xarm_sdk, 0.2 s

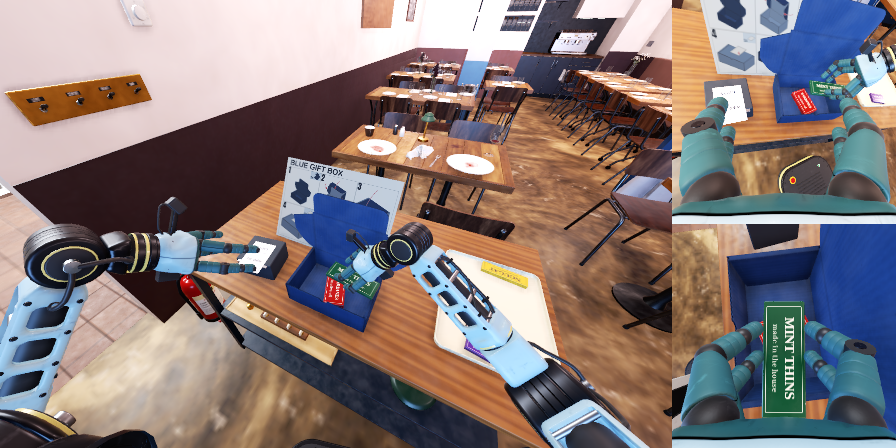R 498 47 128, 20 53 -82, 93 -37 -1, 43, tips 19 -29 131, 19 29 131, -19 31 131, -19 -32 131. L 407 285 271, 67 -44 -60, -39 -89 22, 112, tips 19 66 131, 19 -66 131, -19 -66 131, -19 66 131. Base. Camera 136 16 620, 74 13 -66, 18 -98 0
right.set_servo_cartesian([498.5, 46.6, 128.2, -179.6, -34.6, 68.3])
right.set_gripper_position(324)
right.move_thumb(18.6, -29.3, 131.3)
right.move_index(18.6, 29.4, 131.3)
right.move_middle(-18.6, 31.4, 131.0)
right.move_ring(-18.6, -31.9, 131.3)
left.set_servo_cartesian([406.5, 285.2, 271.1, 159.7, -50.1, -7.8])
left.set_gripper_position(850)
left.move_thumb(18.5, 66.1, 131.0)
left.move_index(18.6, -66.2, 131.0)
left.move_middle(-18.6, -66.2, 131.0)
left.move_ring(-18.6, 66.2, 131.0)
base.move(0.0, 0.0, 0.0)

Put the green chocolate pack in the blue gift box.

right.set_servo_cartesian([509.2, 93.5, 97.4, -180.1, -34.8, 74.5])
right.set_gripper_position(321)
right.move_thumb(18.6, -29.5, 131.3)
right.move_index(18.6, 29.3, 131.5)
right.move_middle(-18.6, 17.4, 128.0)
right.move_ring(-18.6, -17.8, 128.3)
left.set_servo_cartesian([406.4, 285.4, 271.1, 159.7, -50.1, -7.9])
